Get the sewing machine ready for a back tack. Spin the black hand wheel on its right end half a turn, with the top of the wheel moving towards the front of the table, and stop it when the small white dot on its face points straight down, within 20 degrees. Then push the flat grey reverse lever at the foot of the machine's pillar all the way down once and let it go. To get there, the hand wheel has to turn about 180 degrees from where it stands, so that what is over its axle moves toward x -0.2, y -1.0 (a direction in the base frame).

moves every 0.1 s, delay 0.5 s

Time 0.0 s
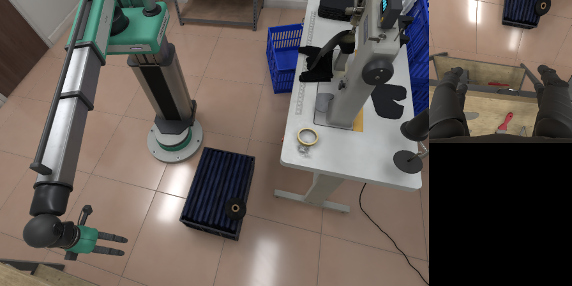C560 R388692274500600500599500490126t518426647i518574647m482574647r482426647e386631299

hold
R502500501499500500500
R505500503496501500500
R512499507492502499500
R520498511488502498500
R530495516483504496500
R538491520480506493500
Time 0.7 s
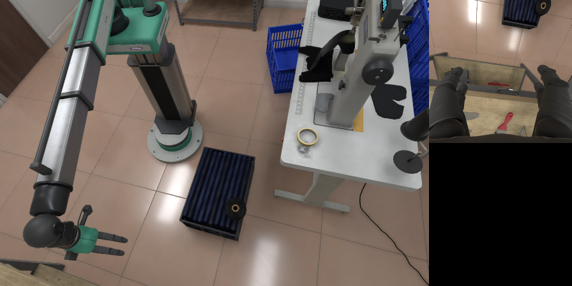C560 R389692274500600499599500490126t518426647i518574647m482574647r482426647e386631299

R544486524479506489500
R548482525479507486500
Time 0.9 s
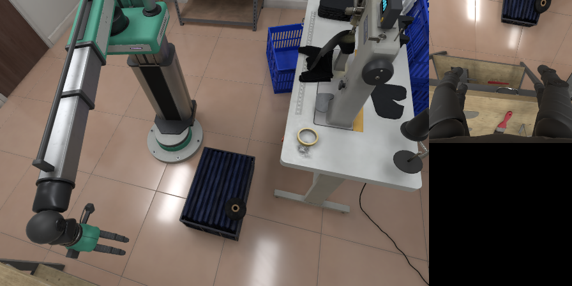C560 R391692275501600494599499488126t518426647i518574647m482574647r482426647e388631304

R551480526483508482500
R553479527487509479500
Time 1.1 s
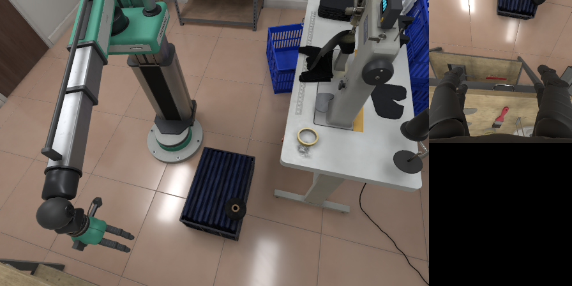C560 R397691278504598482599494486126t518426647i518574647m482574647r482426647e392631315

R553481527492509477500
R554483527497508476500
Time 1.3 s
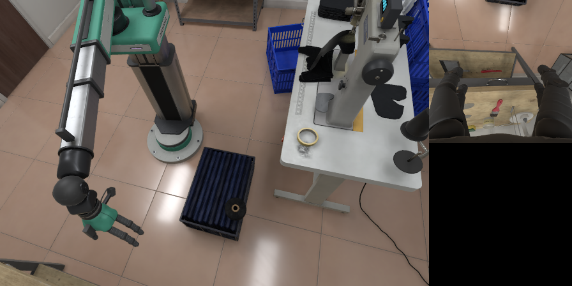C560 R404689282508595470598486483126t518426647i518574647m482574647r482426647e394631322

R555486526502506477500
R557490526507505479500
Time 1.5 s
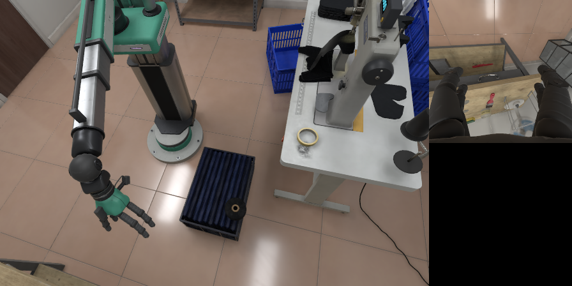C560 R415685288517588456594472481126t518426647i518574647m482574647r482426647e398631336

R557495526511503481500
R557498526514502484500
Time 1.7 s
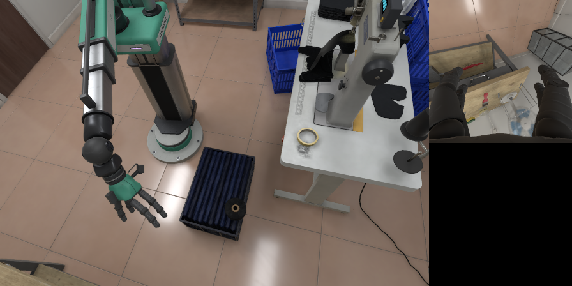C560 R430679296531579447584451476126t518426647i518574647m482574647r482426647e405631353

R557499526515501486500
R558499526516500487500
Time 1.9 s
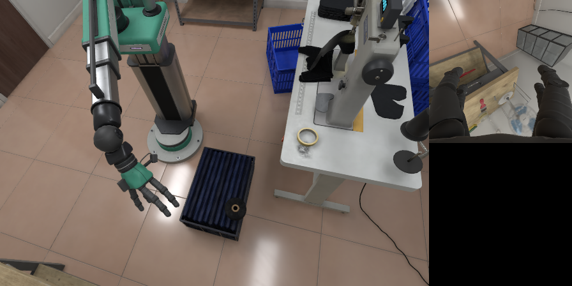C560 R443676302541573446573438471126t518426647i518574647m482574647r482426647e410631359

R558499526517500488500
R557498526517501489500
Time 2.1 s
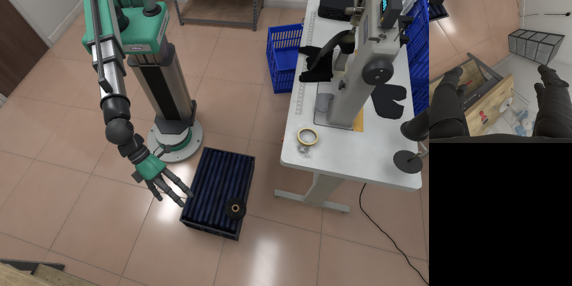C560 R452675307548571449564432465126t518426647i518574647m482574647r482426647e413631361

R557495526518501488500
R557491525518501487500
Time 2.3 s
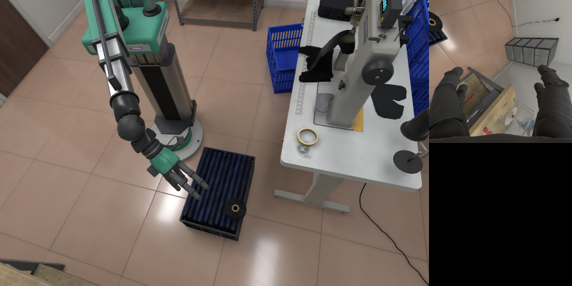C560 R465675314555571456556430456126t518426647i518574647m482574647r482426647e420631363

R556488525519501486500
R556485525520500486500
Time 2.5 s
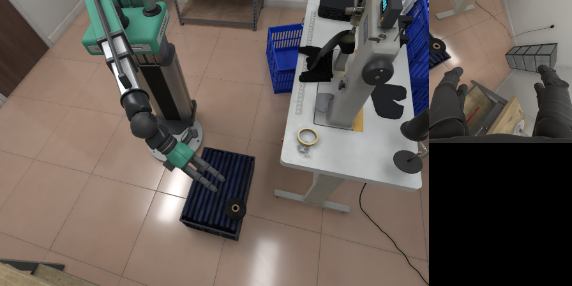C560 R478674320562571465549431447126t518426647i518574647m482574647r482426647e427631364

R554482524522500486500
R554480524523499486500
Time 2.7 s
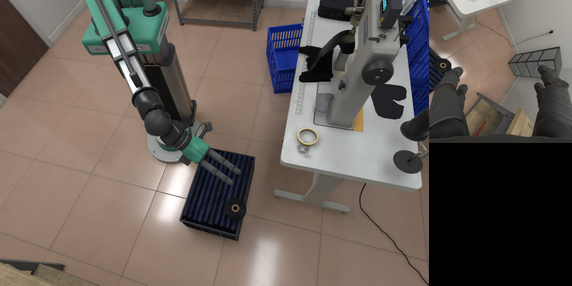C560 R494673329568569476542437435126t518426647i518574647m482574647r482426647e440631365

R553478523523498487500
R551476522523496488500
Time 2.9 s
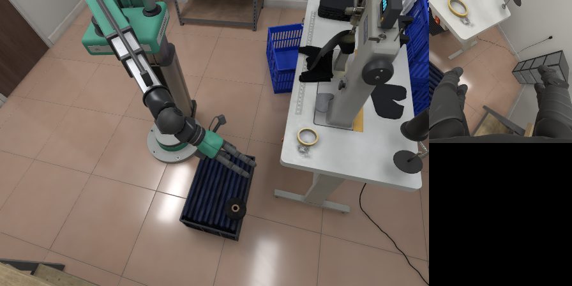C560 R506671335575565485535443425126t518426647i518574647m482574647r482426647e448631365

R551475522524495489500
R551474522524493490500
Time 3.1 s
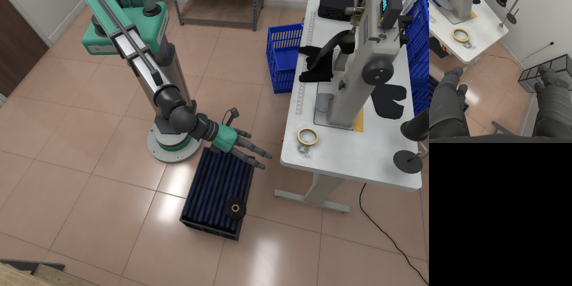C560 R519667341581559496529454416126t518426647i518574647m482574647r482426647e455631365

R551473522523491491500
R551473521523490493500
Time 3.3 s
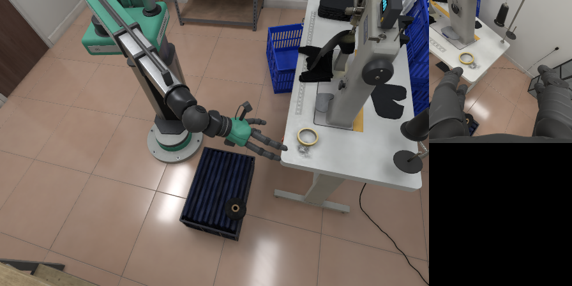C560 R530662348586551507527467409126t518426647i518574647m482574647r482426647e463631364

R552473522523489494500
R552473523522487495500
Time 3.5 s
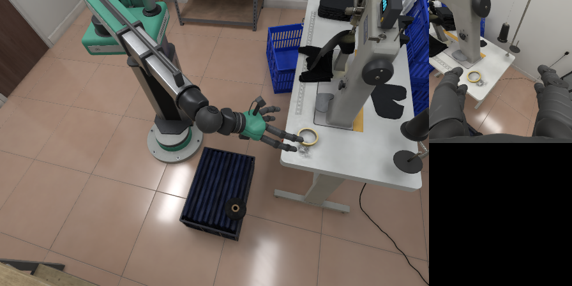C560 R539658352588544516528478406126t518426647i518574647m482574647r482426647e467631363

R550474522521486497500
R548477520519485498500
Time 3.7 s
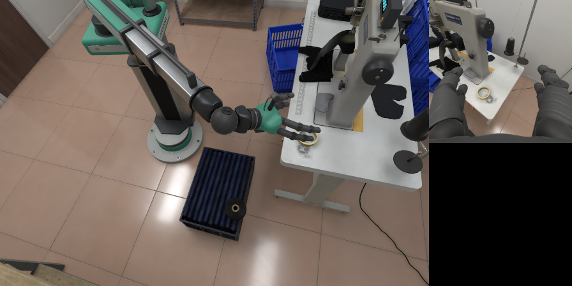C560 R553651359589532531534498406126t518426647i518574647m482574647r482426647e482631359

R541481517515487499500
R533485514512489500500
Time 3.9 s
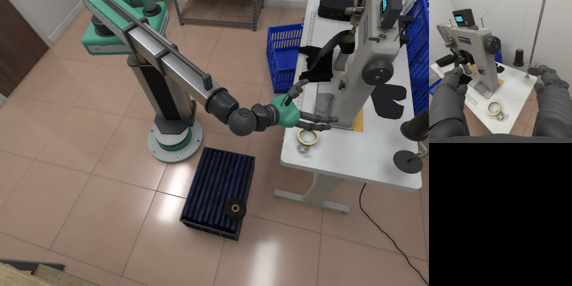C560 R561646363588525541540510409126t518426647i518574647m482574647r482426647e488631358

R523489510508492500500
R515493506505495500500
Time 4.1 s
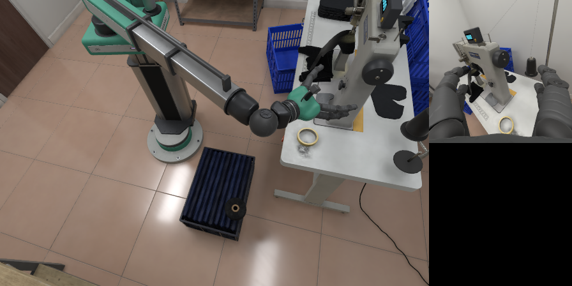C560 R573640370583515553549523416126t518426647i518574647m482574647r482426647e501631356

R507496503
R502499502501499500500
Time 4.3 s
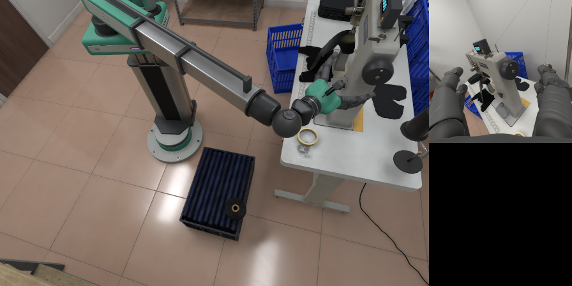C560 R583635375577507563558534426126t518426647i518574647m482574647r482426647e514631353

hold
R500500500
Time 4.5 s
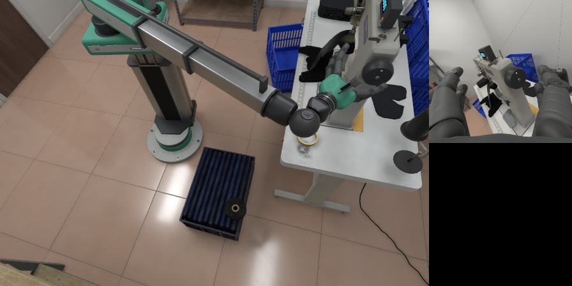C560 R590632378571502570564541435126t518426647i518574647m482574647r482426647e528631352

hold
R500502499
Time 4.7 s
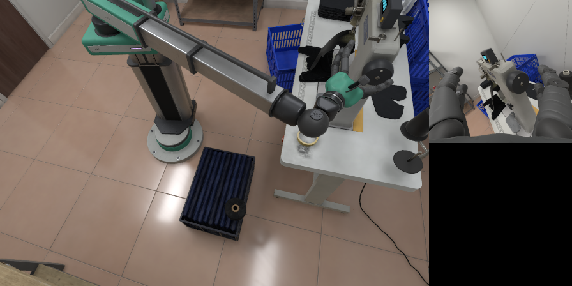C560 R591631379570500572565542437126t518426647i518574647m482574647r482426647e529631352

R500508499e500508500
R500516500e500516500
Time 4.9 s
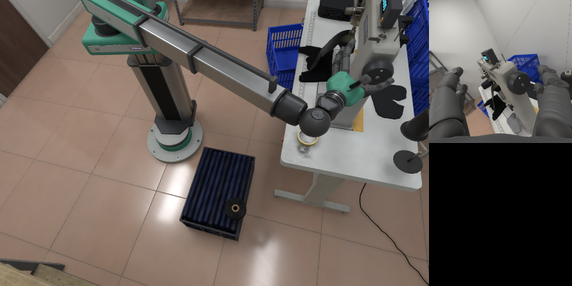C560 R592631379569500572565543437126t518426647i518574647m482574647r482426647e530631352

R500523500e500520501
R500528500e500522500
R500528500e500522500
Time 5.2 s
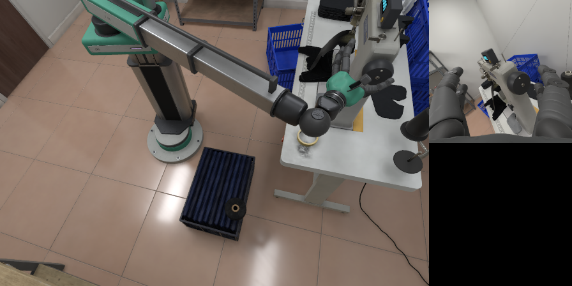C560 R592631379569500572565543437126t518426647i518574647m482574647r482426647e530631352

R500525500e500522500
R500524500e500521500
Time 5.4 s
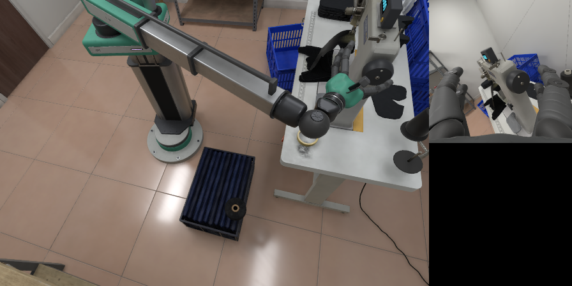C560 R591633379569500572565543437126t518426647i518574647m482574647r482426647e530632352

R500524500e500521500
R500522500e500521500
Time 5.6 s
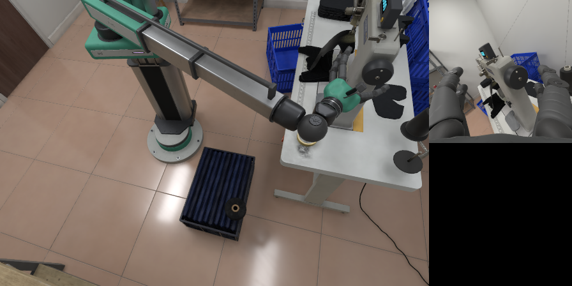C560 R591640379569501572565543437126t518426647i518574647m482574647r482426647e530640352

R500517500e500521500
R500510500e500512500
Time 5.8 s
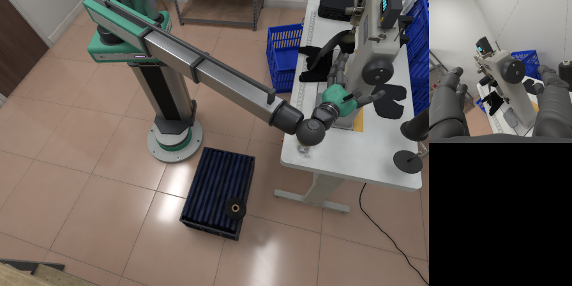C560 R591644379569502572565543437126t518426647i518574647m482574647r482426647e530642352

hold
hold
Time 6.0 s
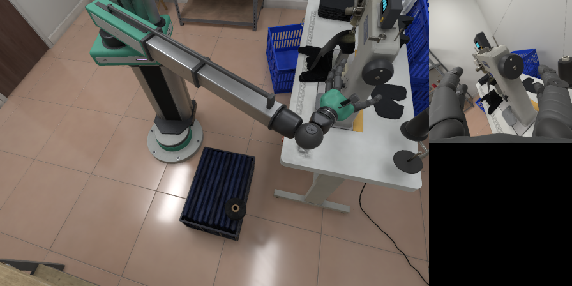C560 R591651379569501572565543437126t518426647i518574647m482574647r482426647e530650352

R500499500
hold
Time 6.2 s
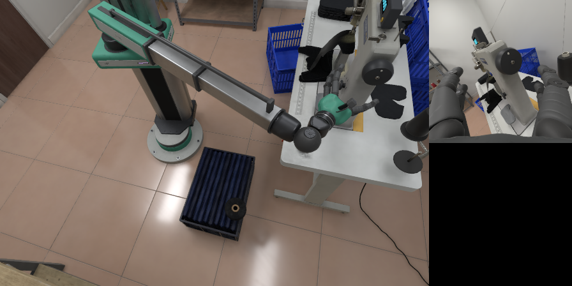C560 R591655379569500572565543437126t518426647i518574647m482574647r482426647e530654352

Rt500502500i500499500m500499500r500501500
R502500500501500501500t500510500i500490500m500490500r500510500
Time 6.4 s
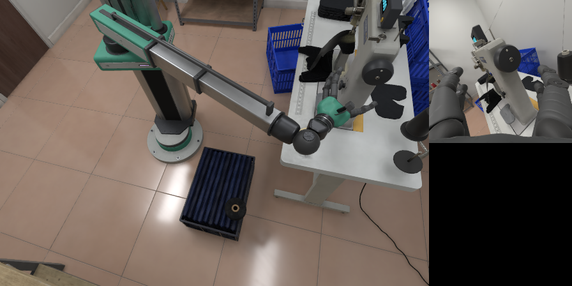C560 R592655379569500572565543437126t518426647i518574647m482574647r482426647e530655352

R504500500503499503500t500512500i500488500m500488500r500512500
R508500500505497506500t500511500i500489500m500489500r500511500
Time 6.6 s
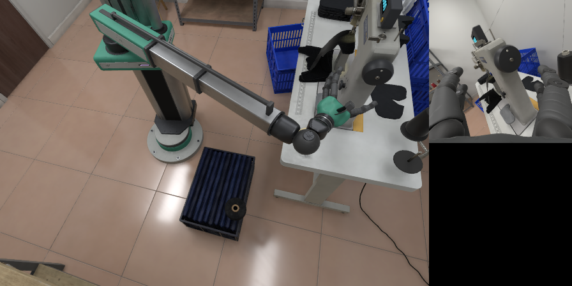C560 R591655379569500572565543437126t518426647i518574647m482574647r482426647e530655352

R512500499508496509500t500507499i500490499m500490499r500510499
R514500500510495511500t500506500i500496500m500496500r500504500
R513500501510495511500t500505500i500496500m500496500r500504500
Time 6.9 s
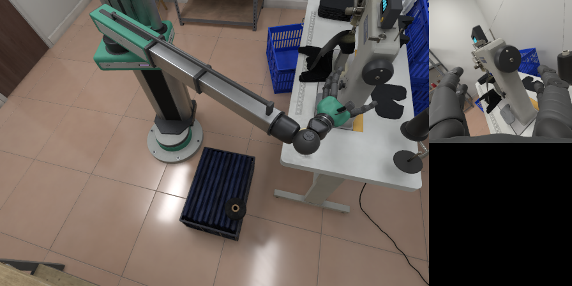C560 R592655379569500572565543437126t518427647i518573647m482573647r482427647e530655352

R513500501510495512500t500497500i500497500m500497500r500503500
R513500502510495512500t500500501i500489501m500489501r500511501
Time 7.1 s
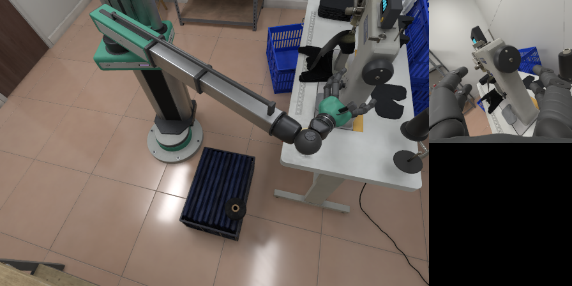C560 R593655379569500573564547439111t518437647i518563647m482563647r482437647e531655351

R514500504510494512500t500502500i500498500m500498500r500502500
R514500505510494513500i500497500m500497500r500503500
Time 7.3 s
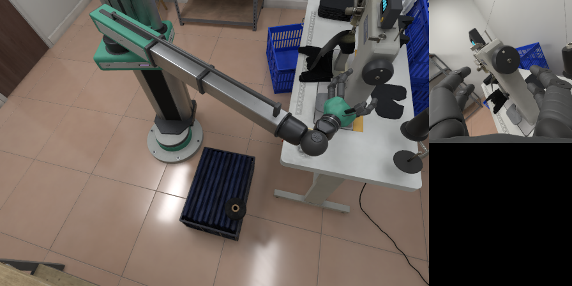C560 R596655379566500575563555445101t518441647i518558647m482558647r482442647e535655350

R515500506510494513500t500509500i500491500m500491500r500509500
R514500508509494513500t500501500i500499500m500499500r500501500
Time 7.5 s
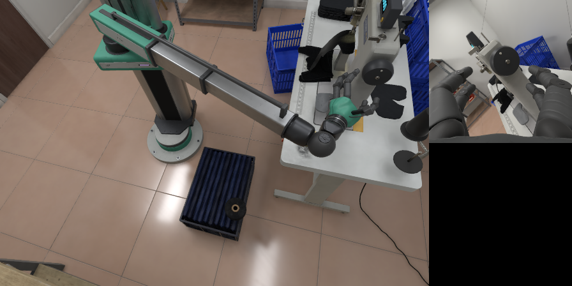C560 R598655380563500578559565452097t518444647i518557647m482557647r482443647e540655349

R514500509509494513500i500504500m500504500r500496500
R514500511509494514500i500507499m500507499r500493499
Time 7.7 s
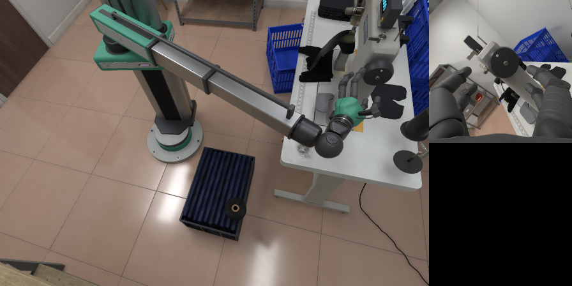C560 R601655381560500580554574460093t518442647i518551647m482551647r482449647e544655348

R513500513508494513500
R512500515506495511500
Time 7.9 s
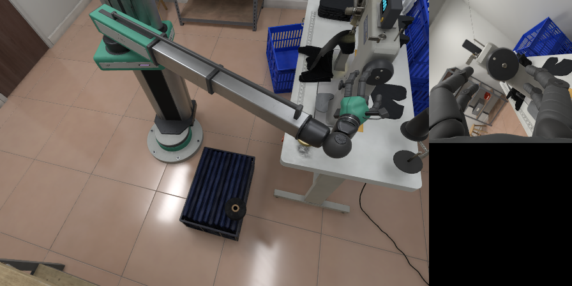C560 R605655383555500584546584470087t518447647i518550647m482550647r482450647e552655347

R510500513504496508500i500501500m500501500r500499500
R508500512503497506500
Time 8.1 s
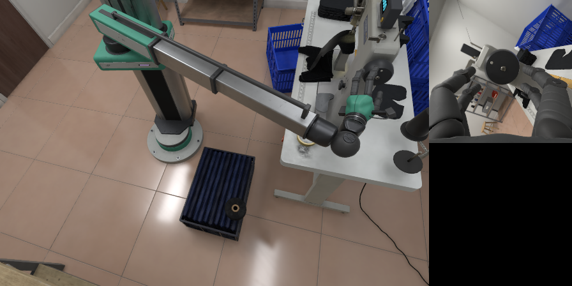C560 R607655384552500586540588475083t518448647i518547647m482547647r482453647e555655347

R506500509502498503500
R504499506501499501500
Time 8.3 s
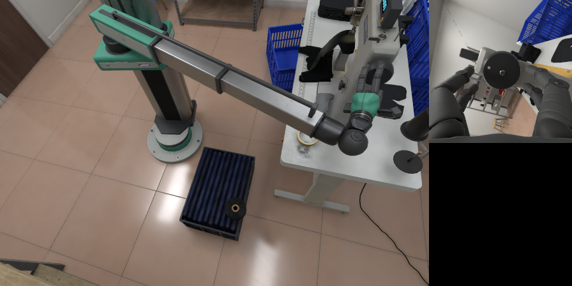C560 R610655387548500588531594483090t518446647i518552647m482552647r482448647e560655348

R502500503
hold
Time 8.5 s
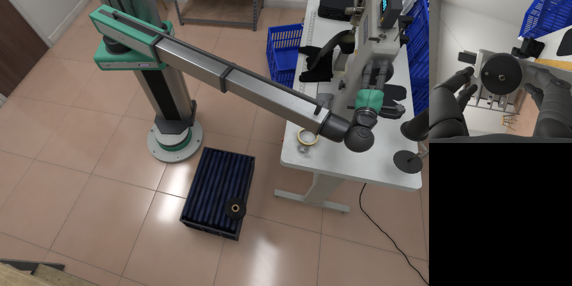C560 R612655390545500590524596488091t518446647i518553646m482553646r482447646e564655350

Rt500505500i500496500m500496500r500504500
Ri500495500m500495500r500505500
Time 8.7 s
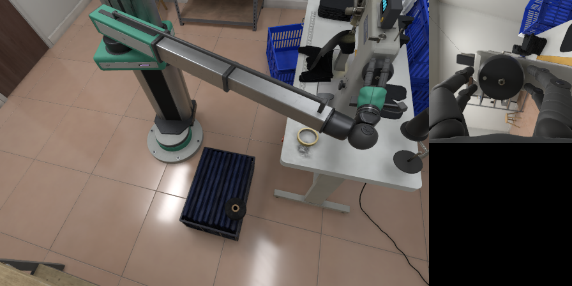C560 R614655393543500590520597490092t518446647i518554647m482554647r482446647e567655352

Ri500495500m500495500r500505500
R500500500500499500500i500495500m500495500r500505500
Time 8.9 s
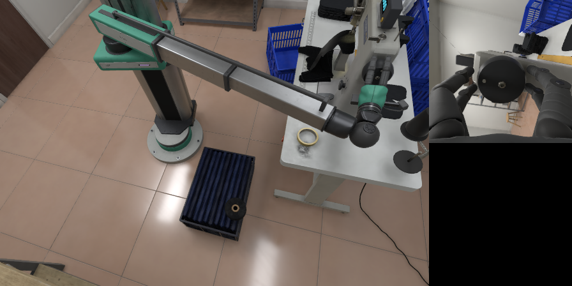C560 R615655394542500591520598491092t518446647i518554647m482554647r482446647e568655353

Rt500501500i500495500m500495500r500505500
R500500500500500500500t500502500i500495500m500495500r500505500
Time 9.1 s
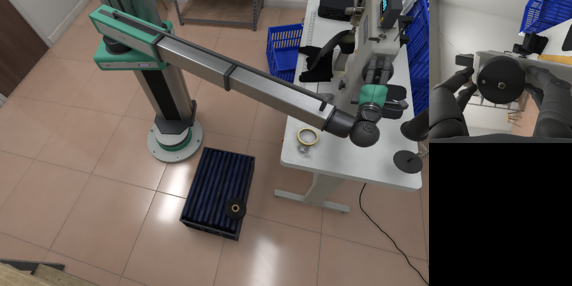C560 R615655394542500591520598491092t518446647i518554647m482554647r482446647e569655353

Rt500503499i500499500m500495500r500505500
Rt500503499m500500501r500505500
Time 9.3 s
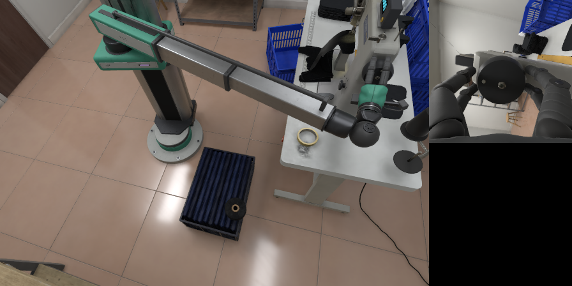C560 R615655394542500591520598491084t518450647i518550647m482550647r482450647e569655353

Rt500503500m500501500r500500501
Rt500504500m500500499r500499500
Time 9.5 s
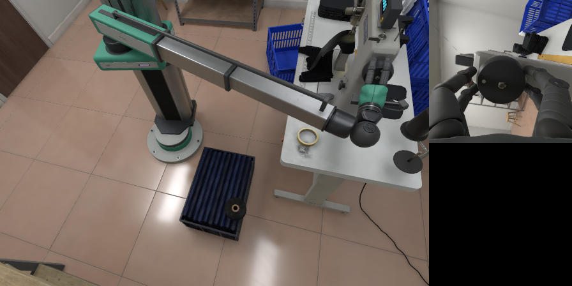C560 R615655394541500591520598491081t518451647i518548647m482548647r482452647e569655353

Rt500504500i500499500m500501500
Rt500501500i500498500m500499500r500501500
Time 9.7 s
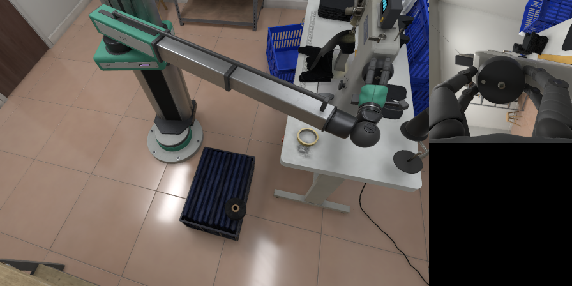C560 R615655394542500591520598491078t518453647i518548646m482547647r482455647e569655353

Rt500505500i500490500m500490500r500509499
Rt500510499i500482499m500483499r500517498
Rt500514498i500478498m500480498r500520497
Rr500519498
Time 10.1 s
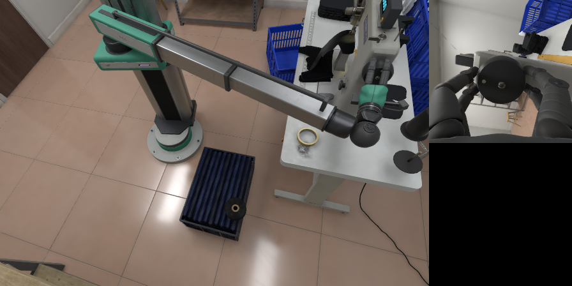C560 R615655394542500591520598491076t518456646i518548646m482547647r482455647e569655353

Rt500513499
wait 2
R500500499497500495500
R500500499494500488500
R500500499489500478500
R500500499484500469500
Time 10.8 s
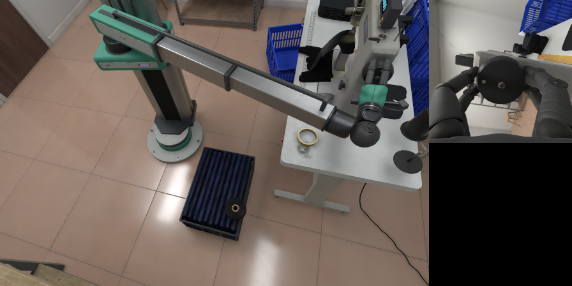C560 R615655394542500591520598491073t519457646i518546646m482546646r482457646e569655353

R500500499481500463500
R500501499479501460500
